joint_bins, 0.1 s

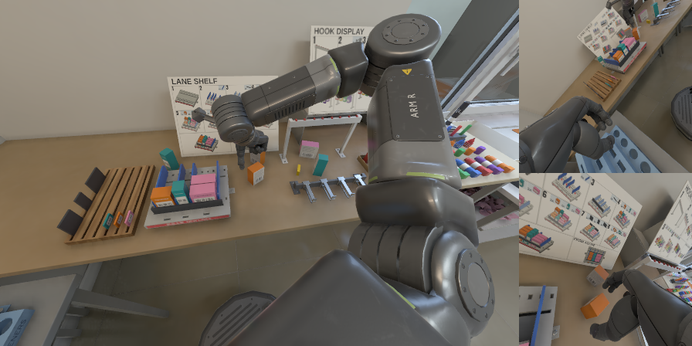R joints 128 45 -127 122 76 -91 131, 436 -269 129, 1 1 -100, 51 -86 0, 67, tips 15 6 124, 24 88 125, 6 88 125, -10 40 66, -22 39 60. L joints 78 107 -57 119 122 -71 -31, 304 400 207, 0 -1 -100, -70 71 0, 16, tips 14 -31 124, 24 -62 125, 6 -62 125, -10 -40 66, -22 -39 60. Torso joints 269. Base. Head -36 45. Camera 86 -46 508, 53 -42 -74, -58 -81 4

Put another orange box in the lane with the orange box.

124 127 128 120 136 121 143 179 128 128 128 128 128 128 128 128 128 128 128 128 128 128 128 128 128 128 128 128 128 128 43 128 128 128 128 128 128 128 128 128 128 128 128 128 128 128 128 128 128 128 128 128
